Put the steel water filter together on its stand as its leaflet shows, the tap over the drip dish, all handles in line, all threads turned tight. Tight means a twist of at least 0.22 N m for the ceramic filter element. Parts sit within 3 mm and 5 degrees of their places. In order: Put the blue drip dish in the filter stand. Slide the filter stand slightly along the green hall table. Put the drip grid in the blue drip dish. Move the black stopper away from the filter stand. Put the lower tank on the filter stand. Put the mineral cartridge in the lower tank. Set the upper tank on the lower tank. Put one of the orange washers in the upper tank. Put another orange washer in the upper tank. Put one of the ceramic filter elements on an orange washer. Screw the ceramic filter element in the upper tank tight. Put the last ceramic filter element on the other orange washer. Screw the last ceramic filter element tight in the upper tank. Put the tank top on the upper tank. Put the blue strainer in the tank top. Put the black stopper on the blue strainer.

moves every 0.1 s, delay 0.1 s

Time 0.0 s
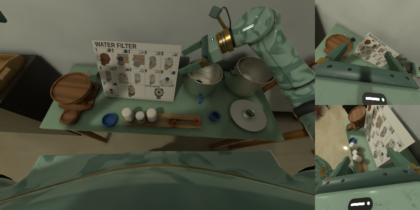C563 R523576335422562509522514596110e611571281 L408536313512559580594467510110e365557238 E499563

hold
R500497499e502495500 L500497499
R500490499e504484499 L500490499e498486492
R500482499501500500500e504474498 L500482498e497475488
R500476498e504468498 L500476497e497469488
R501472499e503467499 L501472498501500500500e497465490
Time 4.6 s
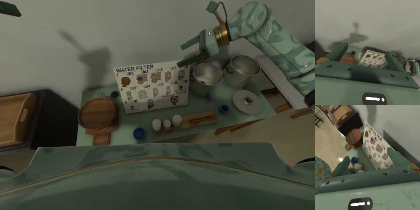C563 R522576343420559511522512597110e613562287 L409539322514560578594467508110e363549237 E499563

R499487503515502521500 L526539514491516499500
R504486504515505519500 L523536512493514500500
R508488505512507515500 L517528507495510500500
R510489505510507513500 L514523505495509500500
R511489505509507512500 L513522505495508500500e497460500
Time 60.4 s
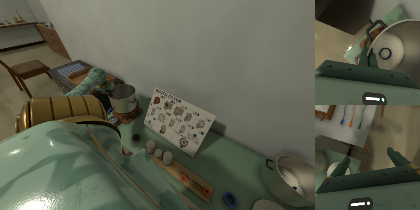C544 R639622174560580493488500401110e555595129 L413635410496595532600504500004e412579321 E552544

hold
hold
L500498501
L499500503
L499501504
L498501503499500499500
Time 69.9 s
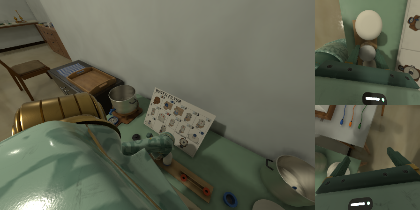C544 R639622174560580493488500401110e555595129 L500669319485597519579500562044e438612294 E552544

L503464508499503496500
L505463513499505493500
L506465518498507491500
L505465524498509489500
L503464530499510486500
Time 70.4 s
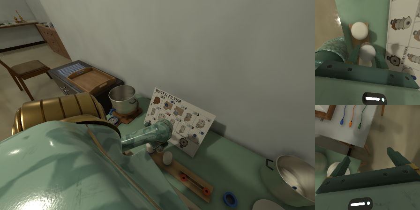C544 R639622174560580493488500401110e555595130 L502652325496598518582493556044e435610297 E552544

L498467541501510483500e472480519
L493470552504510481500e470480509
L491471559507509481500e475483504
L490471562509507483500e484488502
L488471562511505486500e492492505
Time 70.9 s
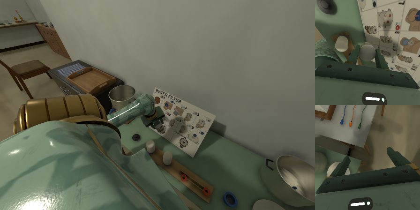C544 R639622174560580493488500401110e555595129 L501635349529594519585466540044e423600305 E552544

L486470561512503490500e497493511
L483468559512501496500e499489519
L479467558511500502500e500484526
L473468555511498508500e499478530
L467470552510496513500e498475529
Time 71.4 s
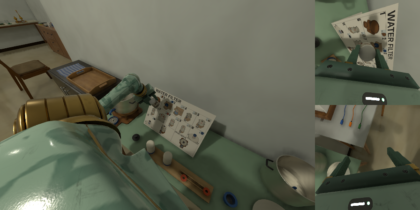C544 R639622174560580493488500401110e555595129 L492619381543584533582448526044e421594314 E552544

L459475550508494516500e497474526
L452482546506494517500e496475521
L444492539503494517500
L437502530498494517500
L434511517493496516500
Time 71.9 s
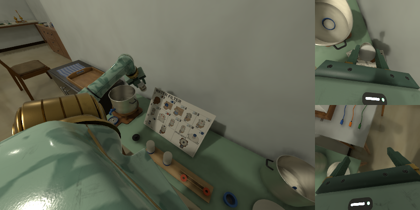C544 R639622174560580493488500401110e555595129 L470607406516587546591469527044e418581326 E552544

L434518507490497514500
L442529499488499511500
L453539496488500508500
L470550498491501506500e507510499
L483556502494501504500
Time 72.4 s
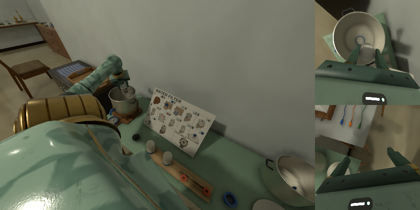C544 R639622174560580493488500401110e555595129 L439619410496595530594494533044e415576327 E552544

L493553503496501502500
L498544502
L500530500500500501500
L500519499500500501500
L499509499
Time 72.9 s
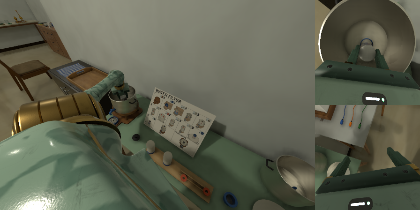C544 R639622174560580493488500401110e555595129 L435643411493597524595499531044e422582328 E552544

L499503499
hold
hold
hold
L500500501
L499501503
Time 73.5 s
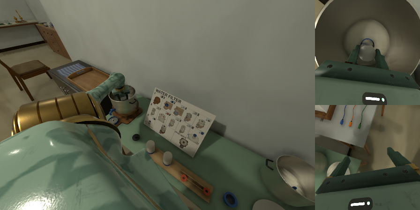C544 R639622174560580493488500401110e555595129 L435646411492597524595500531044e423582328 E552544

L499501505
L499501505
L499502504
L500503502
L500504501
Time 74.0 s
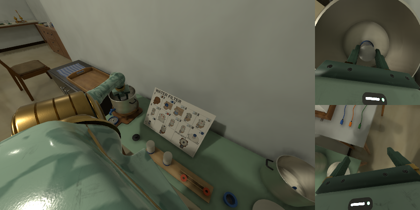C544 R639622174560580493488500401110e555595129 L435647413492597523595500531044e425582330 E552544

L500505500
L500504500
L500504500
L500505499
L500505499
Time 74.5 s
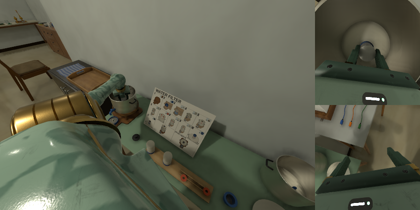C544 R639622174560580493488500401110e555595129 L435649413492597524595500531044e426583331 E552544

L499504500
hold
L500501500
hold
hold
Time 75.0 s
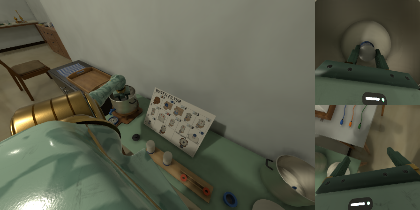C544 R639622174560580493488500401110e555595130 L435651413492597523595500531044e427583331 E552544

L500501500500500500523
L500500500
hold
hold
hold
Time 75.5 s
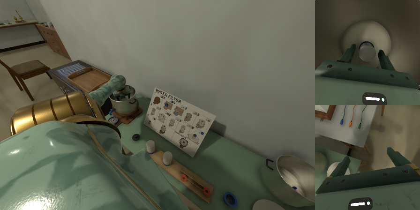C544 R639622174560580493488500401110e555595129 L435651413492597523595500531067e427583331 E552544

hold
hold
L500491500
L500482500
L500470499
L502461498
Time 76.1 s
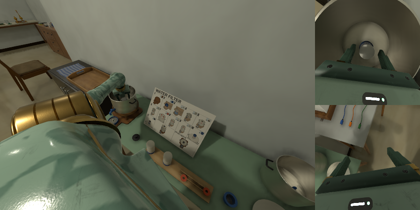C544 R639622174560580493488500401110e555595129 L435646413492597523595500531067e425582331 E552544

L510459491e487492496
L520462484500501500497
L529467476501502500500
L535472471501502501494
L542484466501502501500
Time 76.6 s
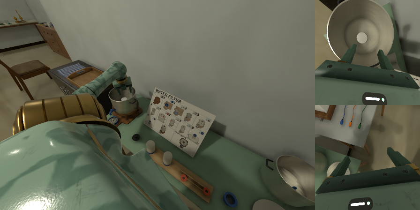C544 R639622174560580493488500401110e555595129 L444626406492596526595500530057e418578328 E552544

L547495462501503500494
L550504459501503500500e502507496
L551509459501503500494e507508500
L552510459501503500500e511507505
L552510459502502500500e515508508
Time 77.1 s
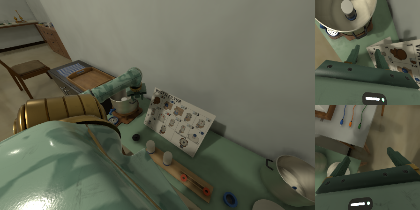C544 R639622174560580493488500401110e555595130 L470625386492595530597500525046e417580325 E552544

L552510458502502500500e521511508
L552510459502503500500e528517507
L551510460502503500500e534523503
L549509461501503500500e538527499
L542507466501502499500e536524496
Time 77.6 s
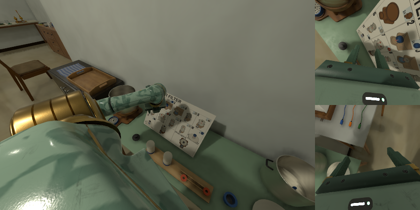C544 R639622174560580493488500401110e555595129 L497630364492593535598501521046e430588329 E552544

L534506473501502499500e530520495
L523504482501502500500
L514502489
L506501495
hold
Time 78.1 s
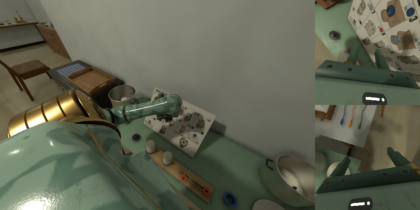C544 R639622174560580493488500401110e555595129 L511632354493593537598500518046e444597327 E552544

hold
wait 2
B500497499
B501491495
B503482490
B505472485
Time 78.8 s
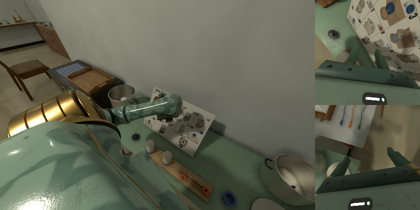C544 R639621174560580493488500401110e556595129 L511633353493593536598500518046e445597326 E552544

B506463481
B506456477
B507450474
B508446472
B508443471
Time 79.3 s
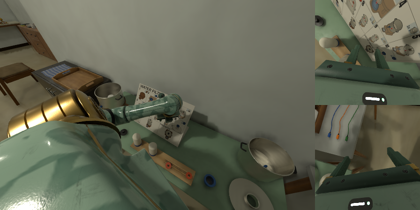C544 R639622174560580493488500401110e555595129 L511633353493593537598500518046e445597326 E552544

B508443470
B508444470
B507448472
B507453476
B506460479
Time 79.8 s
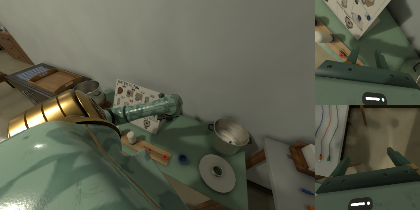C544 R639622174560580493488500401110e554595130 L511632354493593537598500518046e444597327 E552544

B505468483
B504477488
B502487493
hold
hold
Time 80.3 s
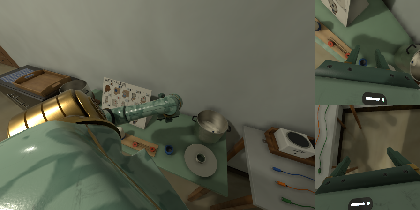C544 R639622174560580493488500401110e554595130 L511632354493593537598501518046e444597327 E552544

hold
hold
hold
hold
hold
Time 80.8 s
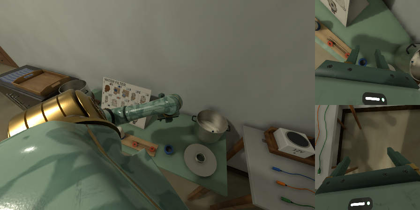C544 R639622174560580493488500401110e555595130 L511632354493593537598500518046e444597327 E552544

L507499505
L518499510
L534499517500499500500
L547499522
L558501521500499499500
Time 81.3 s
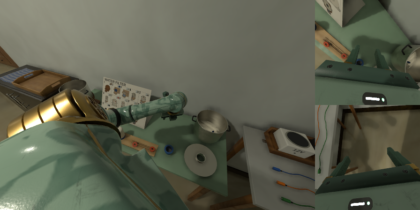C544 R639622174560580493488500401110e555595129 L519632358493593536598501518046e453598328 E552544

L564505515500499499500
L565510504501499499500
L563513495501499499500
L554513490
L542512488
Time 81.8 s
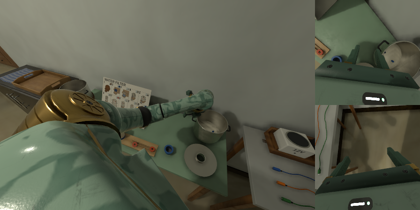C544 R639622174560580493488500401110e555595129 L551637363491593536598501521046e486595328 E552544

L528509490501500499500
L517505493
L508502497
L503501499500500499500
hold
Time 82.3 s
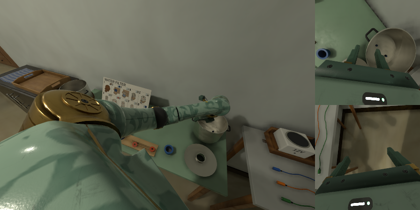C544 R639622174560580493488500401110e555595129 L565641359491593537598501521046e499591324 E552544

hold
hold
L499507502
L499515505
L499523504
L500527502500500499500
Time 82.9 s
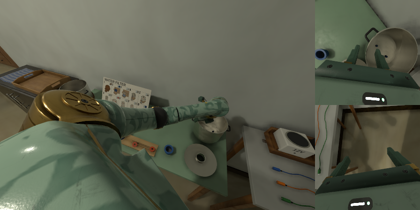C544 R639622174560580493488500401110e555595129 L565644360492593537598501521046e499591324 E552544

L500529500
L500527500
L500520500
L500512500
L500505500
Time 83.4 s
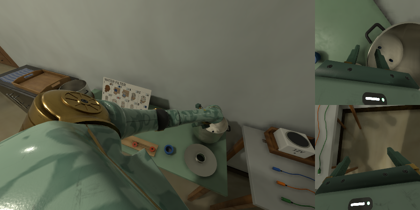C544 R639622174560580493488500401110e555595129 L565658361492593536598500521046e501592322 E552544

hold
hold
L499500500500500500460
L499500500500500500460
L500500500500500500472
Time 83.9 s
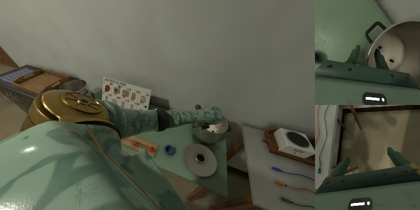C544 R639622174560580493488500401110e555595129 L565660361492593537598500521028e501592321 E552544

L500499500
L500498500
L500493500
L500486500
L501477500
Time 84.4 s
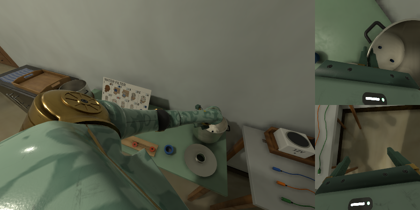C544 R639622174560580493488500401110e555595129 L564659360491593536598501521005e501592321 E552544

L501472499
L501477500
L501485500
L500492500
hold
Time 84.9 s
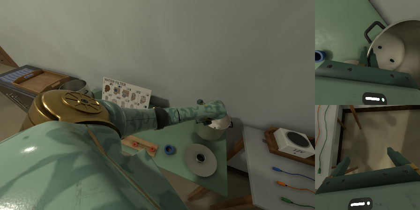C544 R639622174560580493488500401110e555595129 L565649361491593536598501521005e500591323 E552544

hold
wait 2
L501498500501500498500
L497495498501501498500
L491491496500503498500
L481483494500506499500
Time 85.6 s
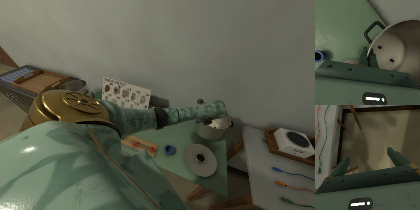C544 R639622174560580493488500401110e555595129 L564648360491593537598501521005e498592323 E552544

L470473493501510499500
L463465495501514499500
L461462498501517500500
L462462500501518500500
L463464499501519500500
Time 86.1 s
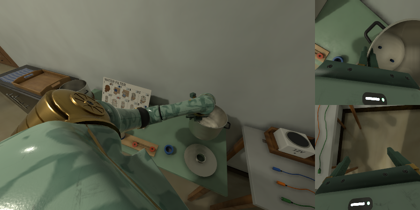C544 R639622174560580493488500401110e555595129 L549634358500593538600500499005e478596329 E552544

L463465497501519500500
L463465495500519500500
L463466493500519500500
L462467489501519500500e455477510
L465470487501518500500
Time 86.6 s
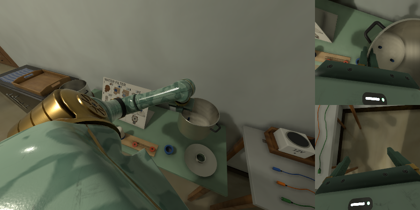C544 R639622174560580493488500401110e555595129 L530616356514593535593500463005e454589337 E552544

L469473489500516500500
L475479493500512500500
L484486497500507499500
L492492499500504499500
L497495500
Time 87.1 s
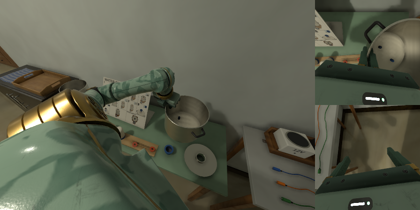C544 R639622174560580493488500401110e555595129 L515604352522592531580501440005e435577339 E552544

hold
hold
L500499499498500499500
hold
hold
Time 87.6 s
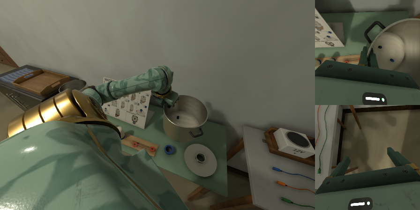C544 R639622174560580493488500401110e555595129 L514603352522593531579502439005e434576339 E552544

B500501501
B499506505
B498512510
B497519515
B496526520
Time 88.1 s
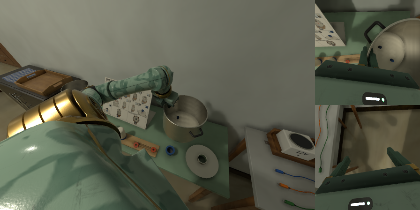C544 R639622174560580493488500401110e554595130 L514603352522593531579502439005e433576340 E552544

B496531525
B495536529
B493541532
B492545535
B492548538
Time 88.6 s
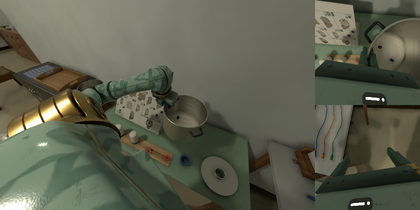C544 R639622174560580493488500401110e554595129 L514603352522593531579502439005e433576340 E552544

B492550540
B492551541
B491551541
B491550539
B492549538
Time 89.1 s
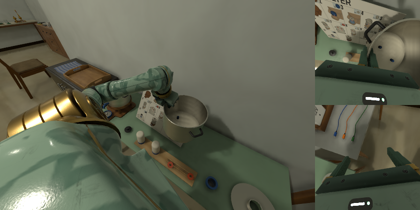C544 R639622174560580493488500401110e555595129 L514603352522593530579501439005e434576339 E552544

B493546537
B493542534
B494538530
B495534527
B496528522
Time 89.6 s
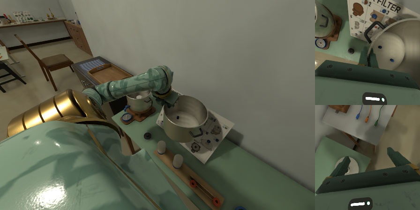C544 R639622174560580493488500401110e555595129 L514603352522593530579501439005e434576339 E552544

B497522517
B497516512
B498509507
hold
hold
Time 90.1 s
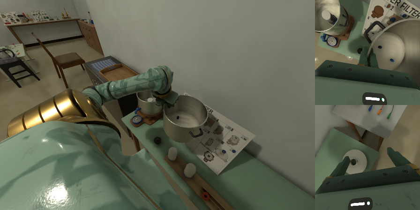C544 R639622174560580493488500401110e555595129 L514603352522593530579501439005e434576339 E552544

hold
hold
hold
L496496506
L493493513
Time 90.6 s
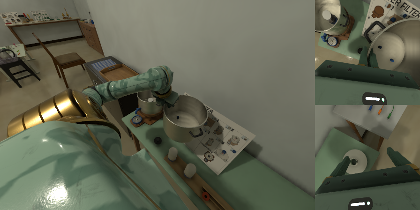C544 R639622174560580493488500401110e555595129 L514603352522593530579501439005e434576339 E552544

L487489525499499500500
L482487536e489489499
L478485542499497500500e489492498
L475486543500496500500e491492498
L473487542500496500500e492494498
